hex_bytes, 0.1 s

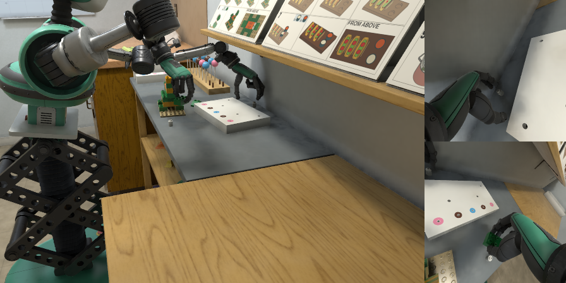R -107 350 1179, 0 100 0, 83 0 -56, 25, tips 15 25 124, 23 65 126, 5 65 125, -10 40 61, -21 40 55. L 140 404 1363, 6 100 -4, -94 7 32, 69, tips 15 -5 124, 24 -89 125, 6 -89 125, -10 -40 66, -21 -39 60. Base. Camera 1267, -1 40 91, 100 1 0

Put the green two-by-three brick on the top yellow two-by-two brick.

8877587447FE7FC6A2E418008008008008008008008008008018007EF7FD8007F480080080080080080049E800800800800800800800800800800800800800800800800800800
